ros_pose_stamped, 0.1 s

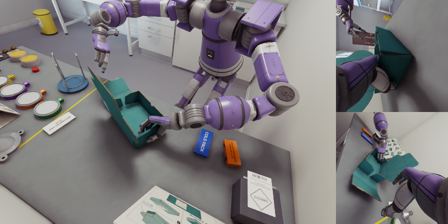R 563 -268 955, 45 9 -89, 31 92 25, 53, tips 16 1 125, 15 93 125, 6 44 74, -10 40 66. L 621 111 829, 70 -7 -71, 8 100 -1, 5, tips 15 -40 123, 21 -59 124, 4 -61 124, -12 -61 121. Base. Camera 844 378 1378, -53 -42 -74, -68 73 8
right_pose: {position: {x: 0.5634, y: -0.2680, z: 0.9552}, orientation: {x: 0.180, y: 0.955, z: 0.089, w: 0.218}}
right_gripper: {position: 0.0529}
right_thumb: {thumb_x: 0.0159, thumb_y: 0.0006, thumb_z: 0.1245}
right_index: {index_x: 0.0148, index_y: 0.0934, index_z: 0.1252}
right_middle: {middle_x: 0.0062, middle_y: 0.0436, middle_z: 0.0739}
right_ring: {ring_x: -0.0100, ring_y: 0.0401, ring_z: 0.0660}
left_pose: {position: {x: 0.6215, y: 0.1107, z: 0.8292}, orientation: {x: 0.036, y: 0.923, z: -0.023, w: 0.382}}
left_gripper: {position: 0.0052}
left_thumb: {thumb_x: 0.0152, thumb_y: -0.0398, thumb_z: 0.1229}
left_index: {index_x: 0.0212, index_y: -0.0592, index_z: 0.1243}
left_middle: {middle_x: 0.0040, middle_y: -0.0608, middle_z: 0.1245}
left_ring: {ring_x: -0.0120, ring_y: -0.0613, ring_z: 0.1212}
base: {forward: 0.0000, left: 0.0000, turn_left: 0.000}

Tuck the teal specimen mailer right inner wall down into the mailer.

right_pose: {position: {x: 0.5632, y: -0.2848, z: 0.9358}, orientation: {x: 0.189, y: 0.960, z: 0.092, w: 0.186}}
right_gripper: {position: 0.0591}
right_thumb: {thumb_x: 0.0149, thumb_y: -0.0044, thumb_z: 0.1245}
right_index: {index_x: 0.0148, index_y: 0.0984, index_z: 0.1252}
right_middle: {middle_x: 0.0062, middle_y: 0.0434, middle_z: 0.0734}
right_ring: {ring_x: -0.0100, ring_y: 0.0401, ring_z: 0.0661}
left_pose: {position: {x: 0.6226, y: 0.1127, z: 0.8234}, orientation: {x: 0.037, y: 0.920, z: -0.022, w: 0.389}}
left_gripper: {position: 0.0000}
left_thumb: {thumb_x: 0.0164, thumb_y: -0.0523, thumb_z: 0.1180}
left_index: {index_x: 0.0207, index_y: -0.0525, index_z: 0.1221}
left_middle: {middle_x: 0.0042, middle_y: -0.0580, middle_z: 0.1228}
left_ring: {ring_x: -0.0126, ring_y: -0.0593, ring_z: 0.1203}
base: {forward: 0.0000, left: 0.0001, turn_left: 0.000}
